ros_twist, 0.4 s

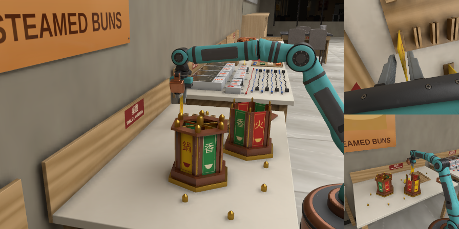R 932 -1 138, 0 0 -100, -100 -7 0, 23. Camera 417 1602 580, 32 -90 -29, -94 -33 0

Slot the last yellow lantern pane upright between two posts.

twist: {linear: {x: 0.000, y: 0.000, z: 0.001}, angular: {x: 0.00, y: 0.00, z: 0.00}}
gripper: {position: 0.000}
